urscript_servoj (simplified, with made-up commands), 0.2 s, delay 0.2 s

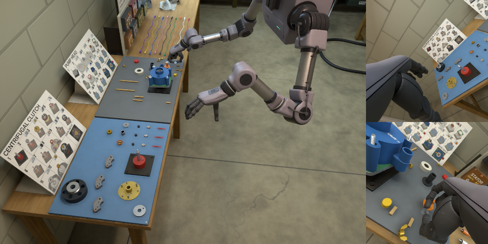R joints -3 26 82 13 -44 22, 453 -485 54, 0 0 -100, 95 -32 0, 4, tips 16 33 108, 22 60 109, 5 45 65, -12 42 57, -28 40 52. L joints 12 34 126 25 -82 1, 523 386 388, 26 20 -94, -95 24 -21, 96, tips 15 12 123, 26 -105 124, 5 -106 125, -16 -106 122, -40 -102 103. Torso joints 718. Base. Camera 787 1218 1213, -16 -69 -70, -98 22 0
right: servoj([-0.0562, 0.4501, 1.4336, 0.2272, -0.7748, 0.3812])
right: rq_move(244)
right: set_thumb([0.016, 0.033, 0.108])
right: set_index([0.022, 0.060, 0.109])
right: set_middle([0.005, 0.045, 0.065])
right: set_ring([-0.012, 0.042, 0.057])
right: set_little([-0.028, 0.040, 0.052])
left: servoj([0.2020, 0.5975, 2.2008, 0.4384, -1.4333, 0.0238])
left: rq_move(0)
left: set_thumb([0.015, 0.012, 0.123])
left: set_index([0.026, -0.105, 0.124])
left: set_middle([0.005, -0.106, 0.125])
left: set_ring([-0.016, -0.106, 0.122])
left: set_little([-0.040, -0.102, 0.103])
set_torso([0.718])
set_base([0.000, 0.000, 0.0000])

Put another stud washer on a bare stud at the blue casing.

right: servoj([0.0294, 0.2693, 1.6000, 0.0208, -1.0237, 0.4171])
right: rq_move(255)
right: set_thumb([0.017, 0.037, 0.106])
right: set_index([0.022, 0.056, 0.108])
right: set_ring([-0.011, 0.041, 0.058])
right: set_little([-0.027, 0.040, 0.052])
left: servoj([0.2018, 0.5986, 2.2006, 0.4393, -1.4326, 0.0243])
set_base([0.000, 0.000, -0.0001])
